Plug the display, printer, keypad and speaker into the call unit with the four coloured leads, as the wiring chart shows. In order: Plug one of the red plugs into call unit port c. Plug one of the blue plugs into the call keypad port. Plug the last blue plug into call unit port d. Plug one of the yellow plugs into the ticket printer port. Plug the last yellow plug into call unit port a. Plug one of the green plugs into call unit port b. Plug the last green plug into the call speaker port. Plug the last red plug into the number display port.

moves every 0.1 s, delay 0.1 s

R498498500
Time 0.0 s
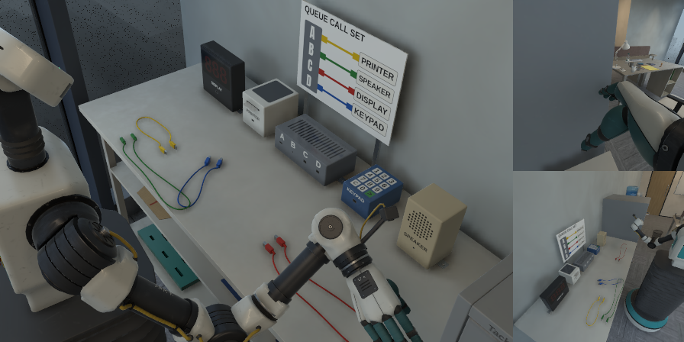C541 R568712379563573476496471404096t515488623i521606624m504606625r487607622l472604602e482736393

R498495500
R498488500e500490499
R498479501e499480499
R498471501500500499500e499473500
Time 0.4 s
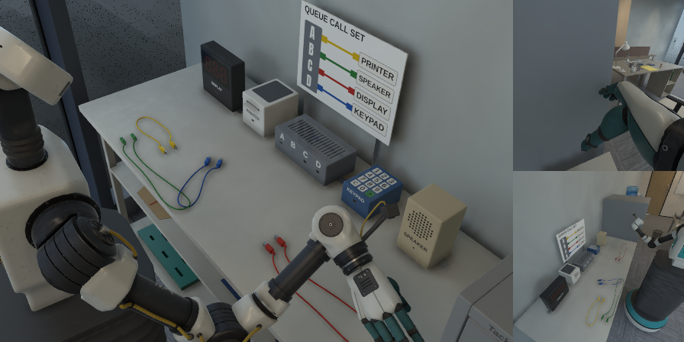C541 R568709379563573475496471404096t515488623i521606624m504606625r487607622l472604602e482735393

R498472501e499474500
R499476501e499476499
R500478501e499477499
R499481500e498478498
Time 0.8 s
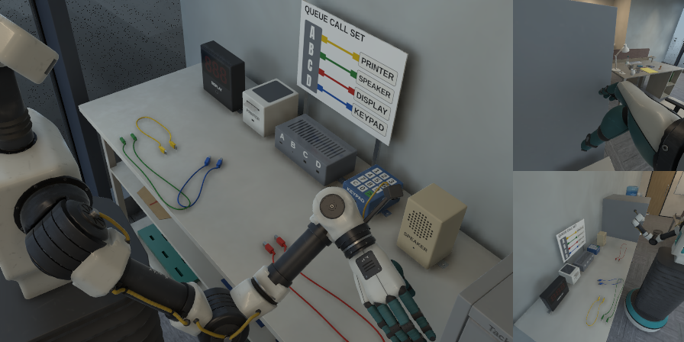C541 R568698379564573475496471404096t515488623i521606624m504606625r487607622l472604602e482724393

R499486500e495481497
hold
hold
hold
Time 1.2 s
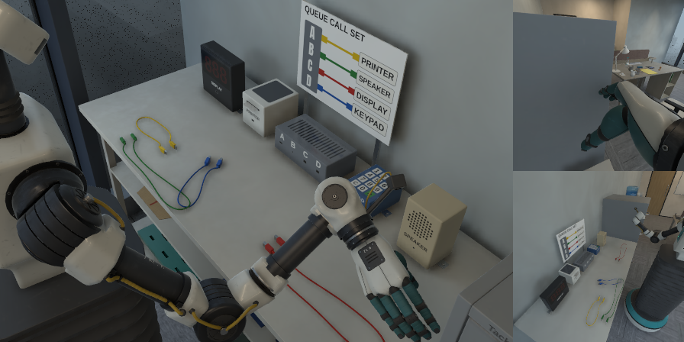C541 R568694379564573475496471404096t515488623i521606624m504606625r487607622l472604602e480716393

R499497501500500500500
hold
R497499501500498501500t500508501i500493501m500492500r500492500l500494503
R496503501498493502500t500512501i500488501m500488500r500488500l500491505
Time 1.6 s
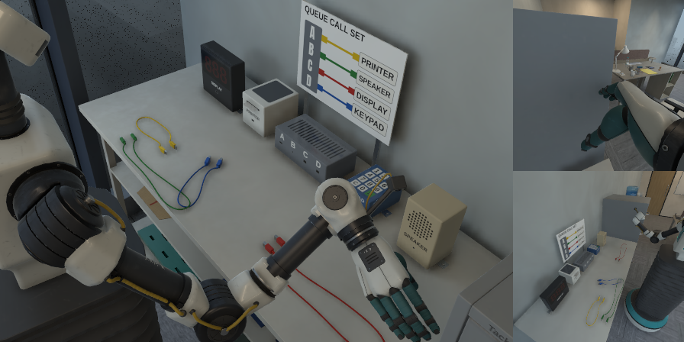C541 R569694380563573476497471404096t515488623i521605624m504606625r487607622l472604602e481717393

R494510501496486504500t500512501i500486501m500488500r500488500
R492520502495479506500t500512500i500488500m500488500r500488500l501494503
R489527504495474507500t500512500i500489500m500488500r500488500l501492503
R486529506495472507500t500513500i500489500m500488500r500488500l501490502
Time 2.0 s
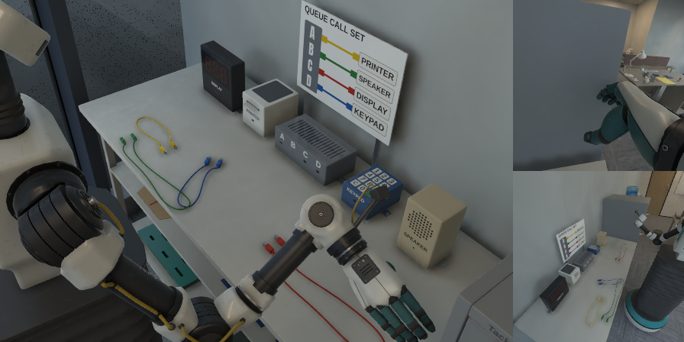C541 R566702381562577486521467408071t515503624i521589626m504591625r488591622l472595607e475721386

R483530508495472507500t500513500i500489500m500488500r500488500l500489501
R481531510497472507500t500511500i500488500m500488500r500488500l500488500
R479532512498472507500t500509500i500488500m500488500r500488500l499488500
R476532513499472507500t500509500i500492500m500489500r500489500l500487500
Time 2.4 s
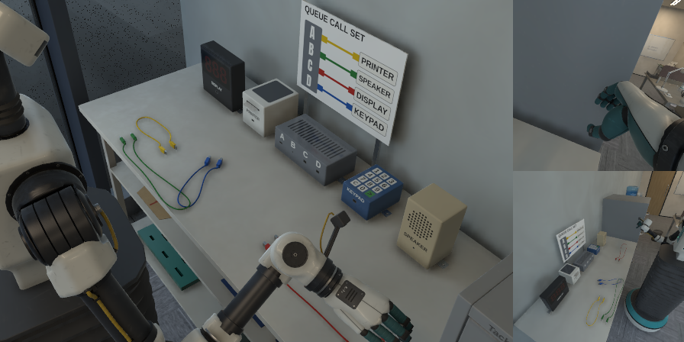C541 R559716385556583507560466427042t515518624i521575626m504575625r488576622l473580609e460727367

R473533514501472508500t500508500i500494500m500495500r500495500l500495500
R469535515503471508500t500503500m500496500r500497500l500495500
R465536516504471508500m500499500
R462536517506472508500t500505499i500495499m500497499
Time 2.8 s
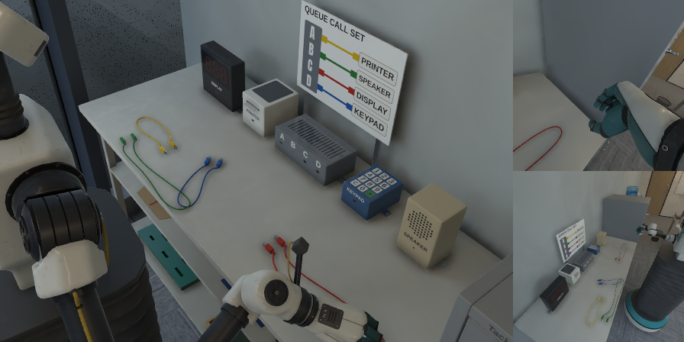C541 R547731391539588527587474458026t515526625i521567626m504567625r488568622l472570609e448719341

R460538518508473509500t500502500i500499500m500499500
R458538518510475510500
R458537517511477510500i500502500
R459536515512480509500
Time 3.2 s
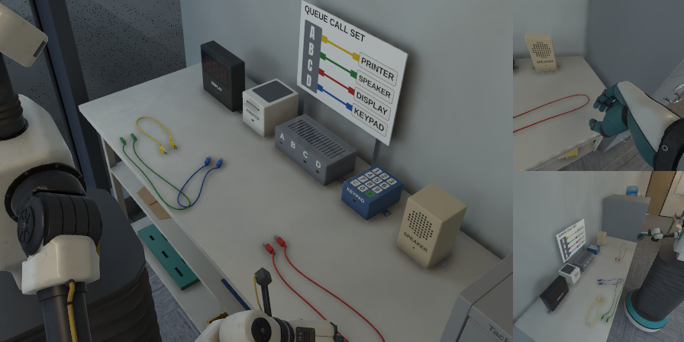C541 R528747399514587548599489491023t515528624i521565626m504566625r488567622l472569609e442699321

R463533513512484508500
R473524509509489506500
R484514506506494504500
R493506503503497502500
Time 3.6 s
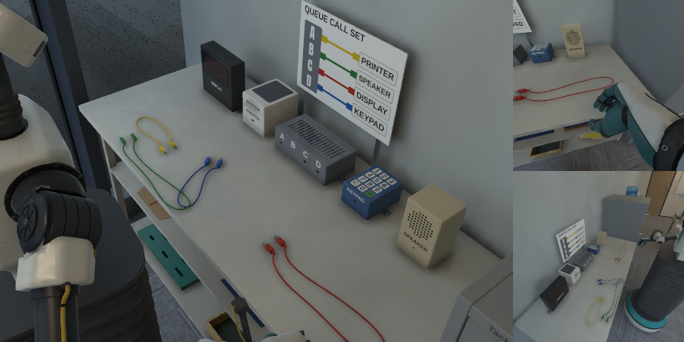C541 R513759404494579561599499512024t515527625i521566625m504566625r488567622l472569609e434701320

hold
R501500501
hold
hold
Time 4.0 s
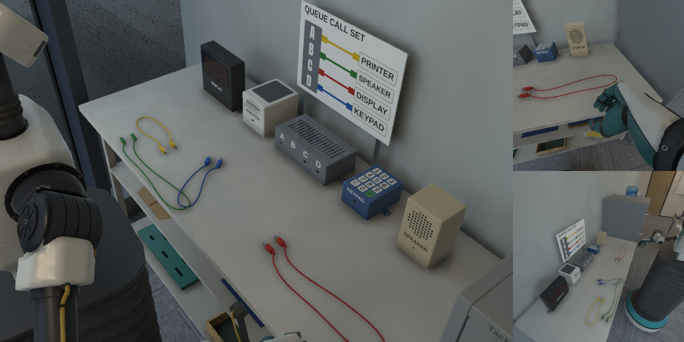C541 R512760404492578563599500513024t515527625i521566625m504566625r488567622l472569609e433701320

hold
hold
R501498502
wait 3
B502501505
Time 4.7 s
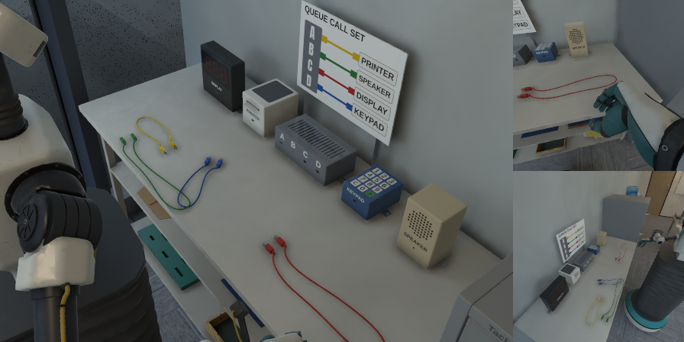C541 R513760404492578563599500513024t515527625i521566625m504566625r488567622l472569609e433701321

B508503517
B515505532
B520507546
B525510557
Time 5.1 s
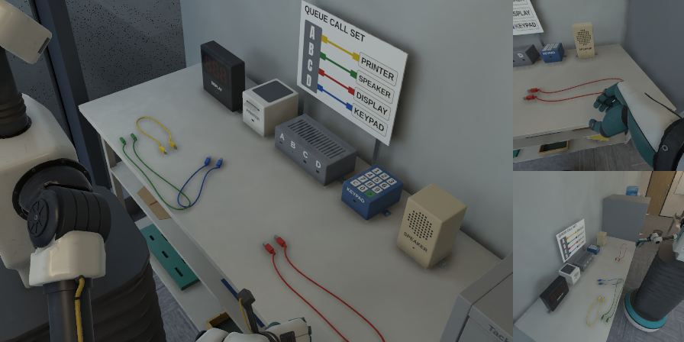C541 R516760415488578562598500520024t515527625i521566625m504566625r488567622l472569609e440702325

B529511565
B531512569
B532513572
B530512569
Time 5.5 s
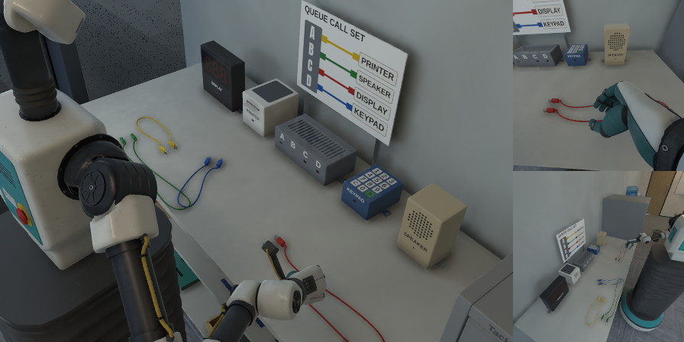C541 R525760450475578558592500539024t515527625i521566625m504566625r488567622l472569609e466702345

B528511563
B524509553
B519507542
B512504527
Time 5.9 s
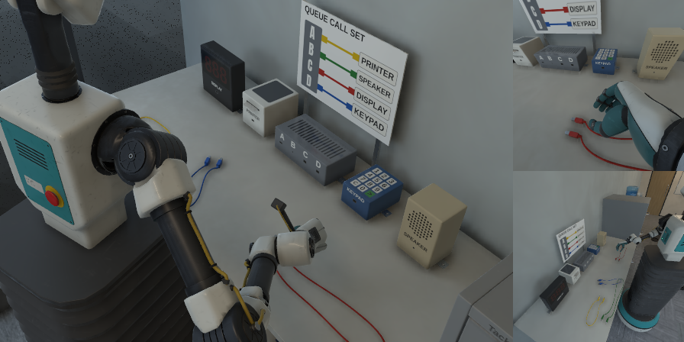C541 R526760483465578553584500555024t515527625i521566625m504566625r488567622l472569609e488701370

B505502512
R498498498
hold
hold
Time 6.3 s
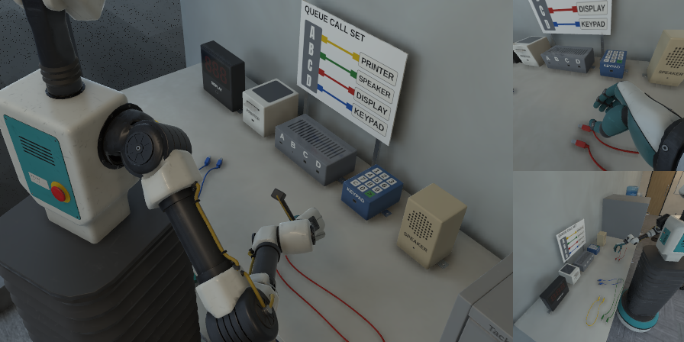C541 R525760488464578551582500558024t515527625i521566625m504566625r488567622l472569609e493701377

hold
hold
Rt500499500i500502501
Rt500492501i499510502m500494496r500496498
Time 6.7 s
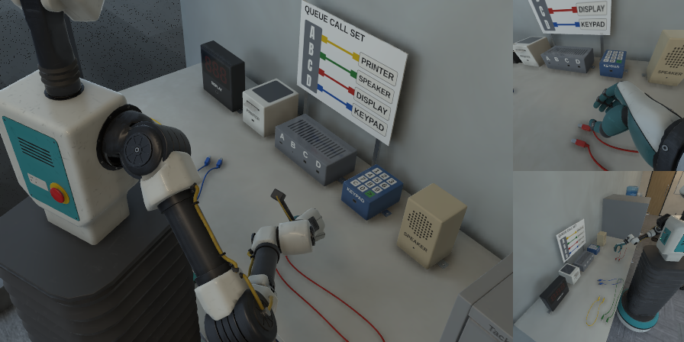C541 R525760488464578552582500558024t515527625i521566625m504566625r488567622l472569609e493702377

Rt500478502i497524502m501481479r501482487l503489496
Rt500471501i495530500m502478462r502473467l506476482
Rt500471498i495526497m501487459r502478456l507472464
Rt500479496i498517496m501496474r502490462l504481459
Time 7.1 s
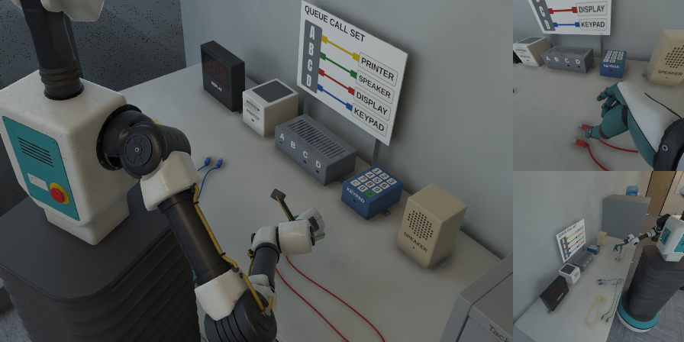C541 R525760488464578552582500558051t515503627i517594627m505545596r489544599l477550599e493702377

Ri498508497m501500486r501499480
Ri499506498r500500493
Rm500499496r500500498
Ri500503499r500500498l500500498
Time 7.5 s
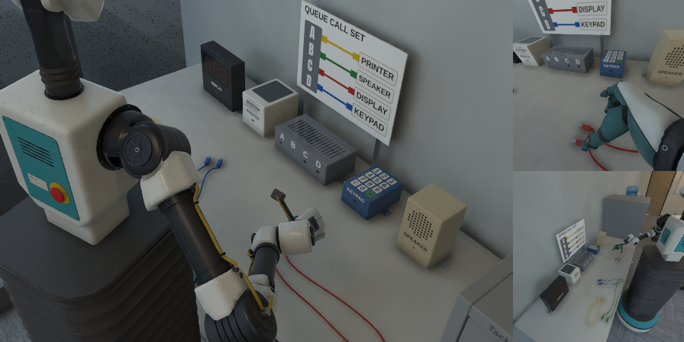C541 R525760488464578552582500558071t515488623i515603624m506544576r490539570l479538563e493702377

Rm500500499r500500498
Rr500500498l500500498
Rt500504501i500498501r500501497l500501498
R496503500t500517502i500489502l500501498
R491508498500499500500i500489501
R487515496500498500500t500514501i500486501
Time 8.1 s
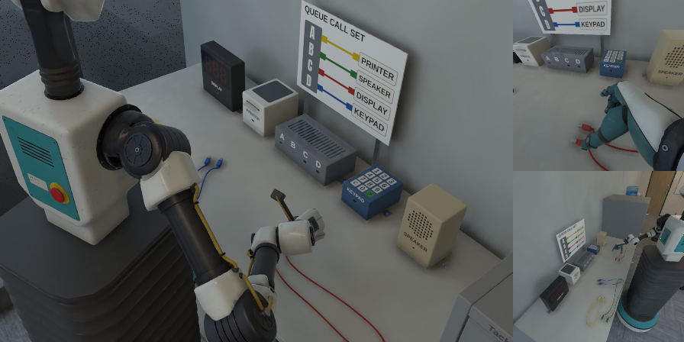C541 R524761488464578552582500558065t515492624i515602625m506544574r490540566l479539560e492702377

R486522496499498500500t500510500i500489500
R490521498t500510500i500488500
R495517500t500512500i500489500
R498511500t500510500i500489500
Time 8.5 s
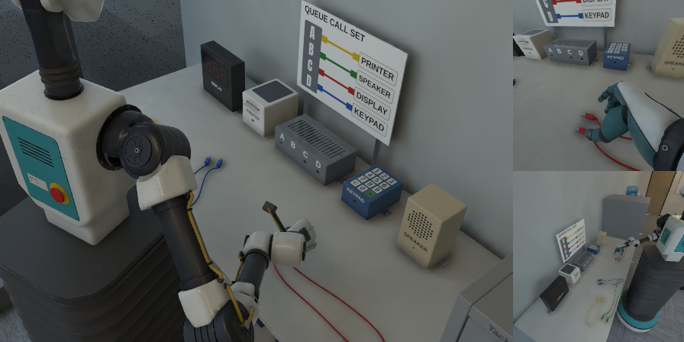C541 R519770486463578550580500559037t515511625i515584626m506544574r490540566l479539560e481711378

R499504501500499500500t500509500i500488500
Rt500508500i500488500
Rt500509500i500494500
Rt500504500i500495500
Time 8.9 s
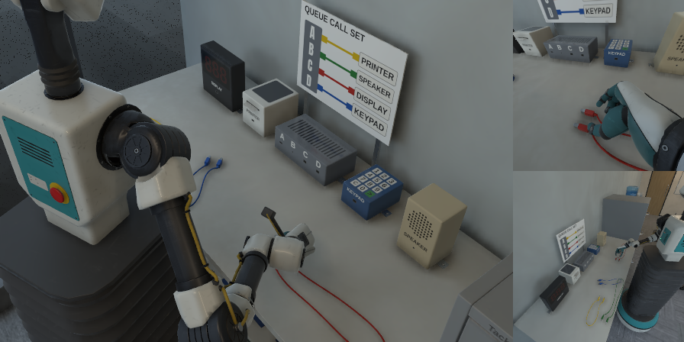C541 R519772486462578550580500560021t515521625i515571626m506544574r490540566l479539560e481711379

Rt500501499i500497499
R500505510t500502500i500498500
R501514523t500502500
R500518523t500502500
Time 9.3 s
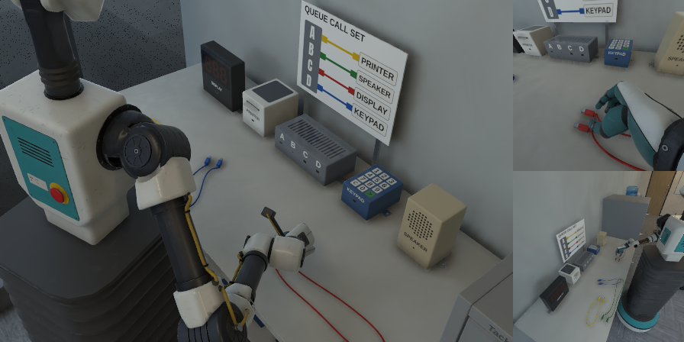C541 R519774488462578550580500560014t515526625i515567625m506544574r490540566l479539560e477717384

R499517512
R499514502
R500510500
R500506500
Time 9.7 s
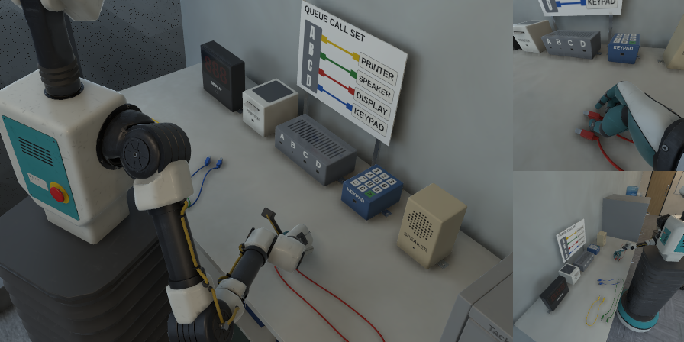C541 R519781493462578550580500560013t515527625i515567626m506544574r490540566l479539560e473722390

R500502501
hold
Rt498502500i499496500
Rt499505500i500494500
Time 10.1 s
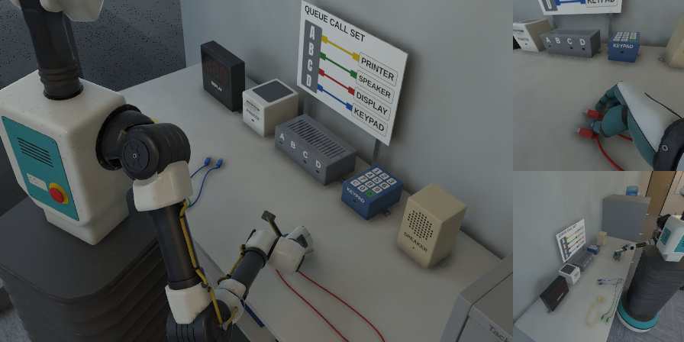C541 R519781493462578550580500560013t516527625i515566626m506544574r490540566l479539560e474723390

Ri500494500
Rt499505500i501492500
Rt499505500i501492500
Rt499505500i501492499
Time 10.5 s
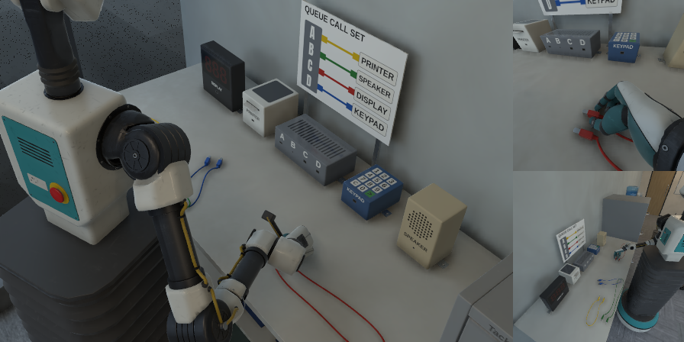C541 R519781493462577551580500560005t516532625i516561627m506544574r490540566l479539560e474723390

Rt499506500i501491499
Rt498503499i500495499
Rt498508497i501490496m500500499r500500499l500500499
Rt499513495i502485494m500500497r500500497l501500497
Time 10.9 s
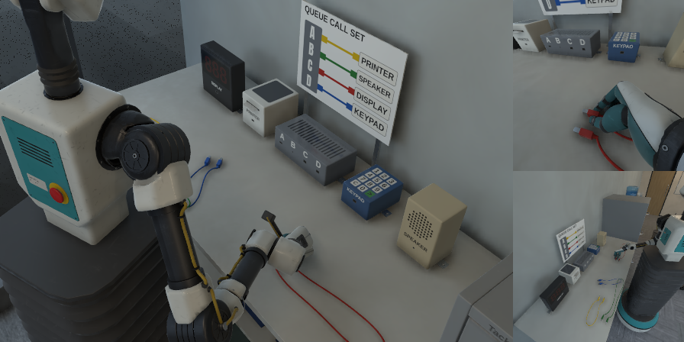C541 R519781493462577550580500560001t517533625i516556627m506544574r490540566l479539560e474723390

Rt500517494i503484493
Rt500516495m500500497r500500497
Rt500516495m500500497r500500497l501500497
Rm500500497
Rm500500497r500500497
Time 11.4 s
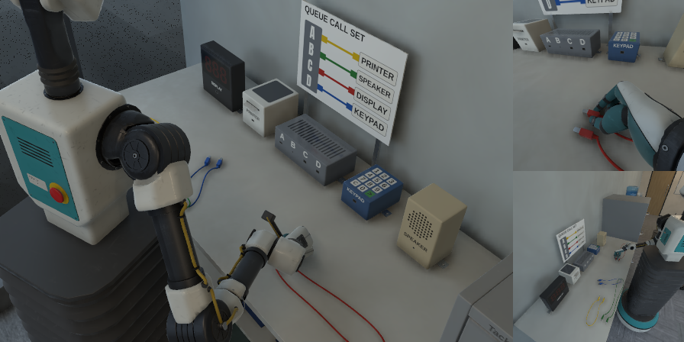C541 R519781493462578550580500560001t517534625i516555626m506544570r491540562l480539556e473723390

Rt500517494i503484494m500500497r500500497l500500498
R499493502499502501500t500522492i504480492m500500497l500500498
R499482505500503504500i504479491m500500497r499501498
R500473512501507510500t500518494i503482493m500500497r499501498l500501498
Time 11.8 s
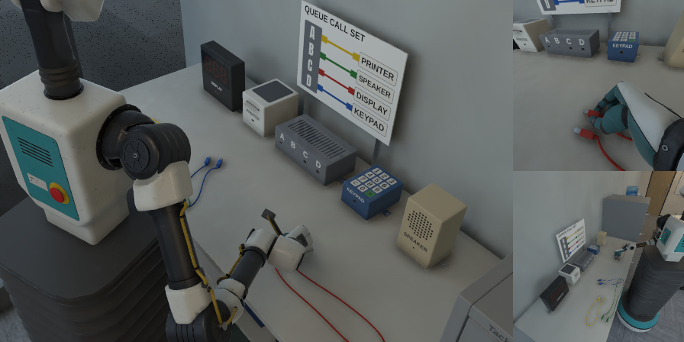C541 R519780493462577551581501559000t516534624i516556626m506544566r491540559l479539553e473723390

R500471520501512516500t500511497i502488496m500500497
R500475526501516521500t500510497i502489496m500501498r500501499
R500482528502517523500t501512497i502487496l500501499
R501488528502517523500t501513496i502486495m500501499r500502499
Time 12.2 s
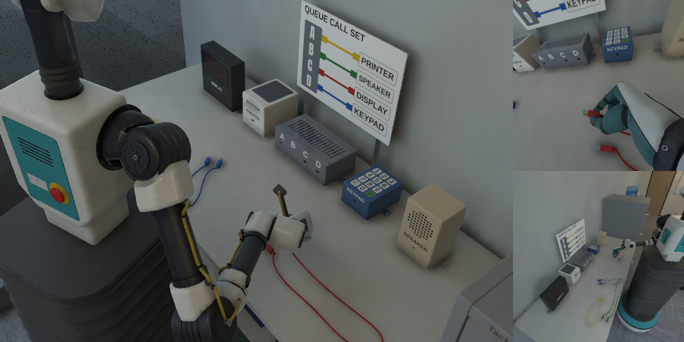C541 R519769502454566560587522544001t515534625i516556626m507545563r490541557l479540552e475724393

R500491527502517523500t501511497i502489496
R500493527502517523500l500501500
R500496527502517523500r500501499
R500497528501517523500
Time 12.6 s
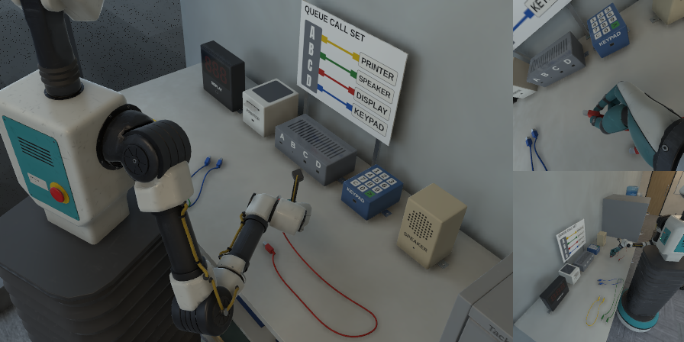C541 R519765515452544576582554520001t515534625i516556626m507545563r490542556l478542551e472731408

R500498528501517523500
R501499529502517523500
R501501529502517523500
R501501529502517523500
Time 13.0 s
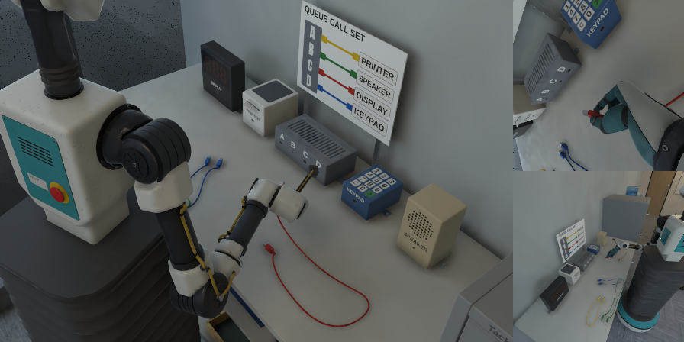C541 R520764526459529586565576505001t515534625i516556626m507545563r490543556l478542551e470735418

R501502529502516523500
R501503530502517523500
R502504531501517523500t502511497
R503506531501517523500t501510497i502488496
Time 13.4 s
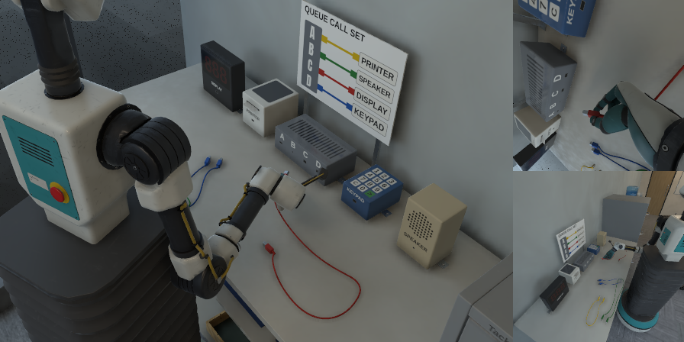C541 R521765539474515596536593495001t515534625i516556626m507545563r490543556l478542551e469736432

R504507533502517523500
R507510535502517523500t500511497i502487496
R511513538502517523500t500513496i502485495
R513515532501513517500t501515495i503483494
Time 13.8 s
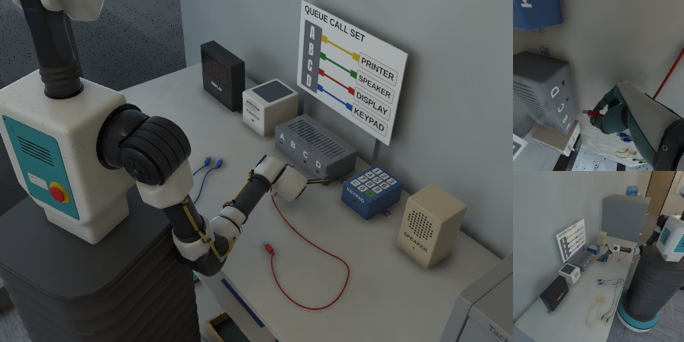C541 R525769554495507600500600493001t515534625i516556626m507545562r490543556l478542551e469735446

R513514523500508510500t501518494i503481492
R510508512t502520493i504479491
R504502504500501501500t502522492i504477490
Rt502521493i504478491
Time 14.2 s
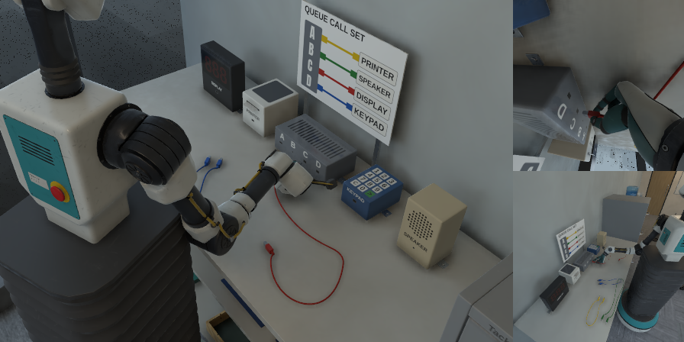C541 R530774562505506600486599495001t514534625i516555626m507545562r490543556l478542551e475732458

Rt502515495i503484494
Rt502511497i502488496
R499498500
hold
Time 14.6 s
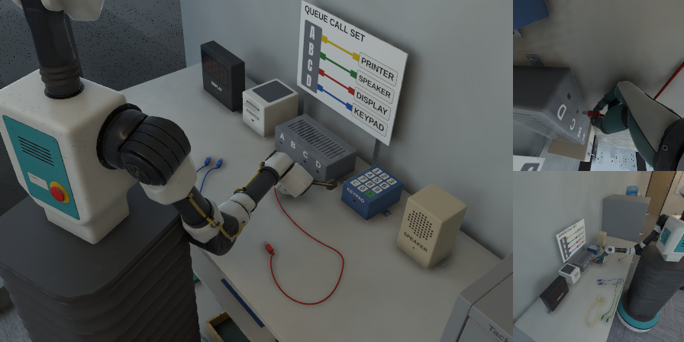C541 R530774562505506600486599495001t515534625i516556626m507545562r490543556l478542551e475731458

hold
R498498499
hold
hold
R499498500
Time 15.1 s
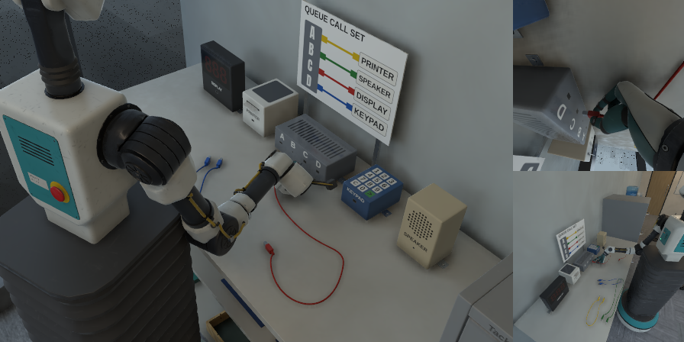C541 R530774562505506600486599495001t515534625i516556626m507545562r490543556l478542551e475732458

R500498501500501502500
R503498503500503507500
R505498503499505510500
R503498502499503507500
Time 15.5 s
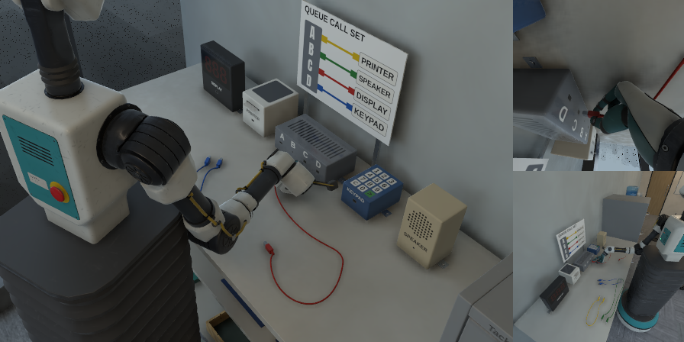C541 R532774563508507599478597495001t515534625i516556626m507545562r490543556l478542551e477731459

hold
hold
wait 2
R500498500
R501498501t501513496i502486495
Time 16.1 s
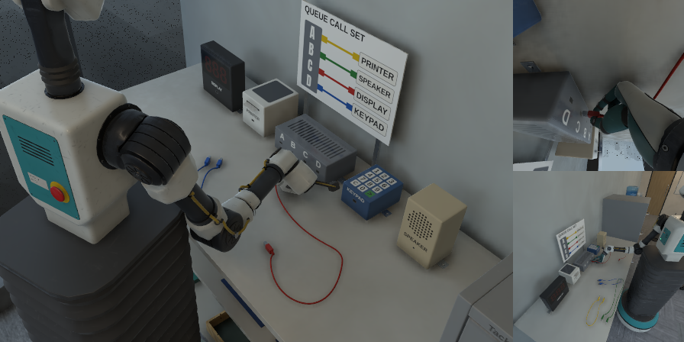C541 R532774563509507599475597495001t515534625i516556626m507545562r490543556l478542551e477730460

R502498501
R502498502
R502498502
R502498502
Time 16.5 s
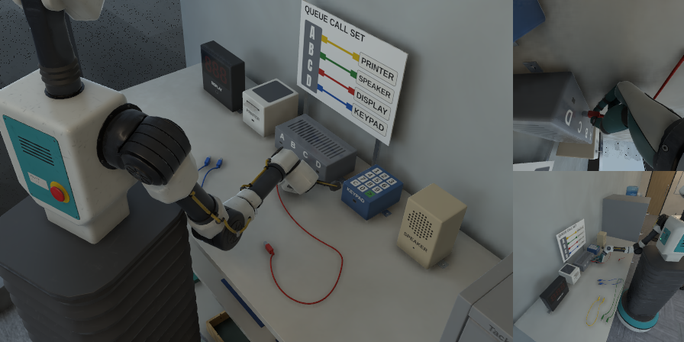C541 R533774564509507599475597495001t514534625i516556626m507545562r490543556l478542551e478730460

R503499503
R504498503
R503497503t503514496i503485495
R502497502t503516495i503482493
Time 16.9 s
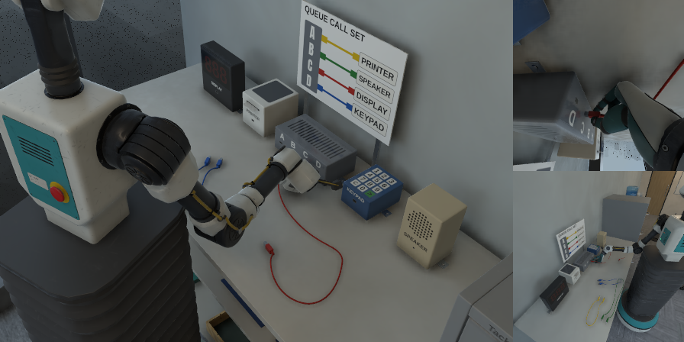C541 R534774565508508599475597495001t513534625i516556626m507545562r490543556l478542551e479729462

Rt504518494i504480492
Rt504520493i504477491
Rt504522492i504475490
Rt504524491i504473488
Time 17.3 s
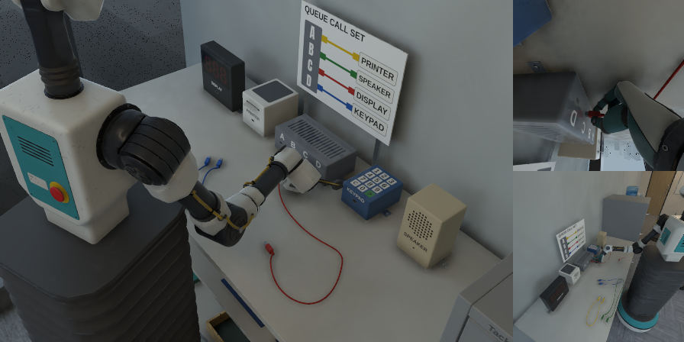C541 R534774565508508599475597495000t514535624i517556627m507545562r490543556l478542551e480729462

hold
Rt505528488i505469485
R502496502t506533485i507465482
R503495503501501501500i507464481
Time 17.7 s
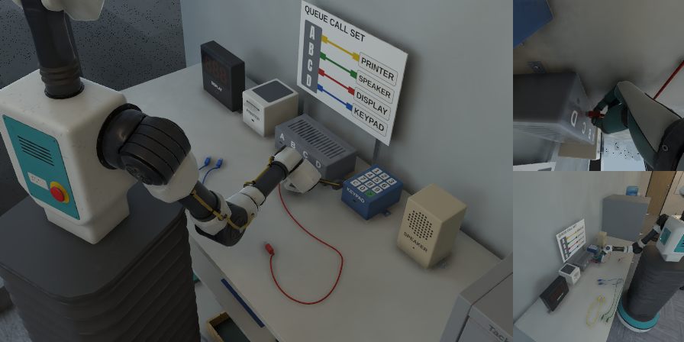C541 R534774565508508599475597495000t513535624i516556627m507545562r490543556l478542551e480729462

R505494504501501502500
R506493505t506533484
R507492506
R507492507501500500500
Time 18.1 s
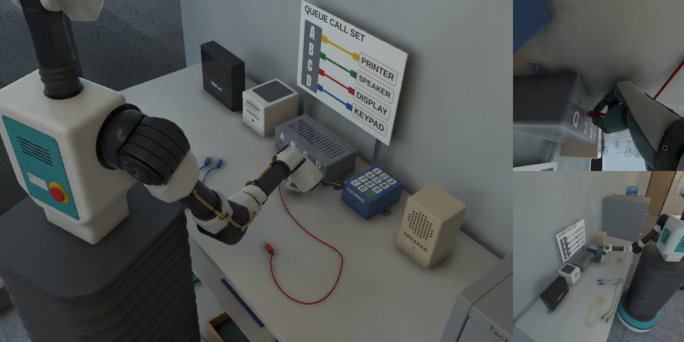C541 R535774565509508599473596495000t511537624i516557627m507545562r490543556l478542551e482728463

R508493508
R509493509
R509492509
R507493508
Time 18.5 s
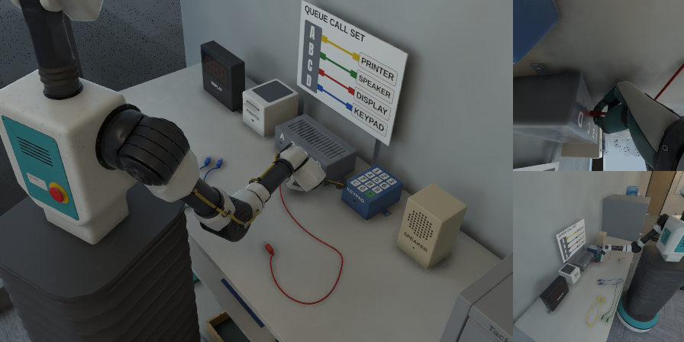C541 R537774566508508599471596494000t509539623i516558627m507545562r490543556l478542551e483726465

R507493507
hold
hold
R501495503t510526489i507465483m500500501r500500501
